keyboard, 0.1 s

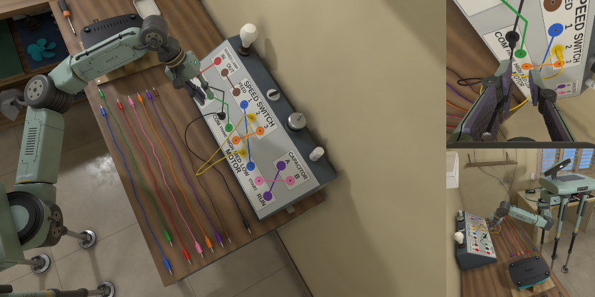R 22 811 529, 56 80 -21, 82 -57 5, 21. Base. Camera 1008, 9 91 40, 100 -10 0

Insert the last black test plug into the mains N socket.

> d1 r4 s10 i3 e5
